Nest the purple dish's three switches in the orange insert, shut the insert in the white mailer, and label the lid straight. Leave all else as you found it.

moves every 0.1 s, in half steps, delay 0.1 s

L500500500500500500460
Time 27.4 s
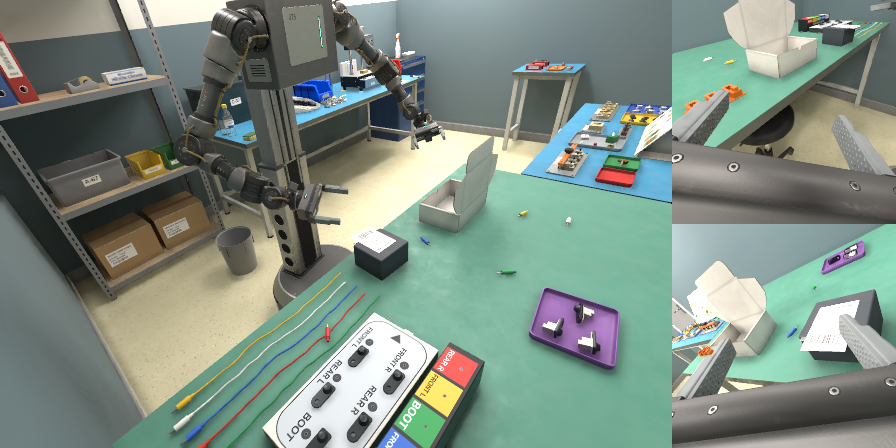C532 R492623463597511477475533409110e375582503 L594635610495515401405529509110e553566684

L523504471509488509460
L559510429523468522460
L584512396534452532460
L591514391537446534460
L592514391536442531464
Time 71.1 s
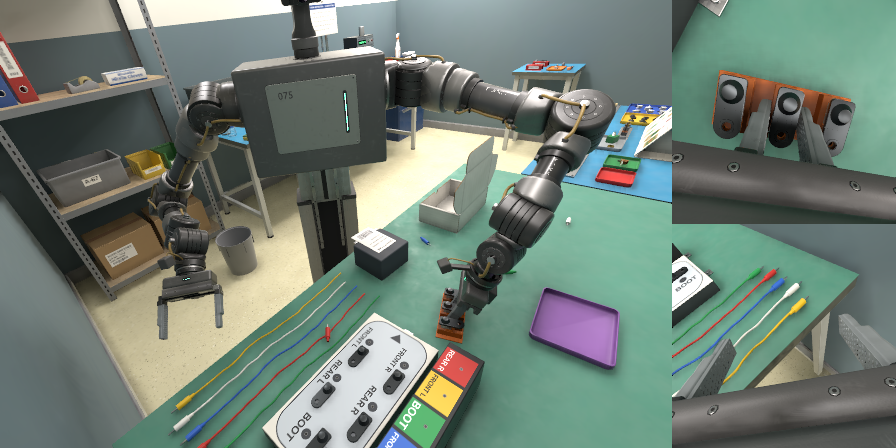C532 R404640367515553417402500482110e352613477 L552660385468594514538500592028e611559410

R500470500e500468500 L500470500e502468501
R499456502e500456500 L501456498e502456501
R499448502e495452497 L500446500e504450502
R500448500e494452495 L500446500e504450502
R500450500e495454496 L500448500e504452502
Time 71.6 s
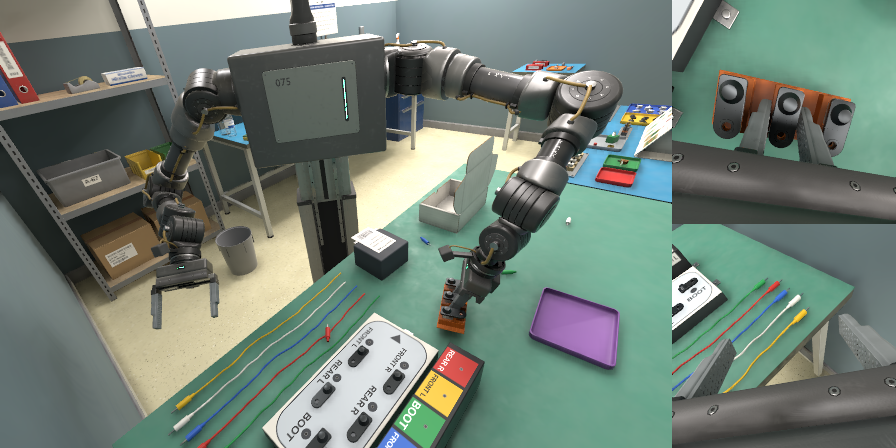C532 R404629367515553416402500482110e351605477 L553650385468594513538500592028e612551410

R500458500e500458500 L500456500e502456501
R500460500e502458501 L500458500e500458500
R500458500e502458501 L499458502e500458500
R500454500e500456500 L500454500e502454501
R499456502e500456500 L500456500e500456500
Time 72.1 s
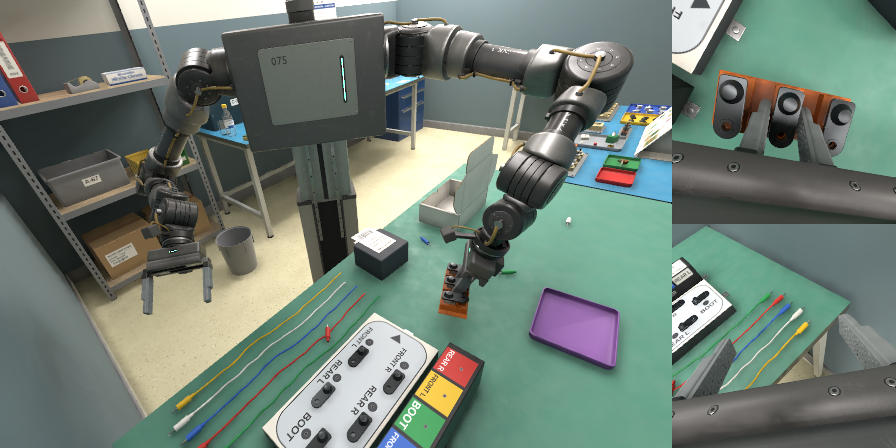C532 R404617367515553417402500482110e350591476 L553637385468594513538500592028e612537411

R500458500e500456500 L500458500e500458500
R500460500e502458501 L498460499e500458500
R500466500e506462505 L500466500e498462499
R499478502e507470508 L500476500e498470499
Re505486504
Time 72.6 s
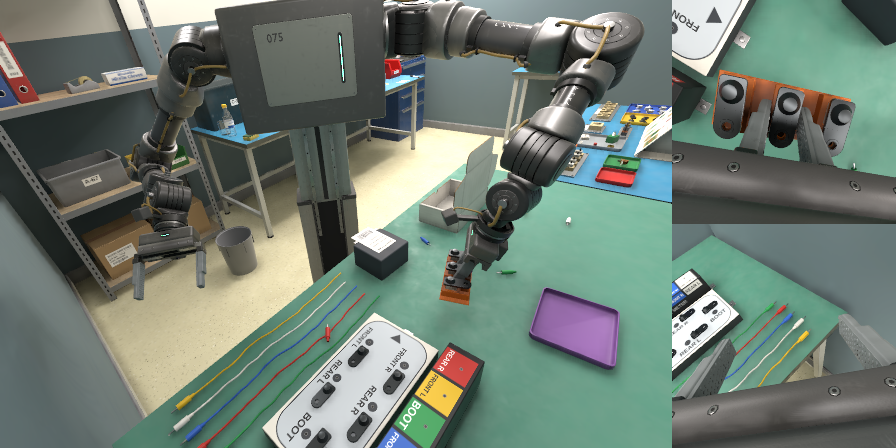C532 R404608367515553417402500482110e351583477 L553628385468594513538500592028e612528410

R500500500
hold
hold
hold
L459492493500468500500
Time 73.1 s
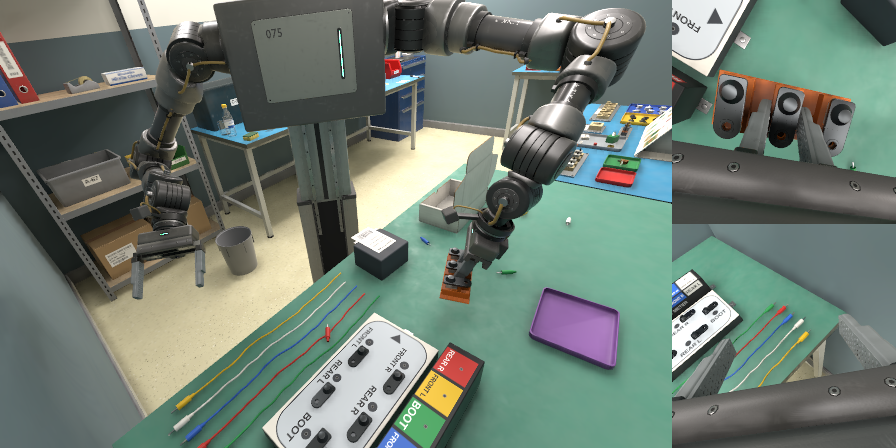C532 R404608367515553417402500482110e351581477 L552628385468594514538499592028e611527410

L417488484498436499500
L392484479497420501500
L393484477499420502500
L399486475499420502500
L403488471500418500500e435522451
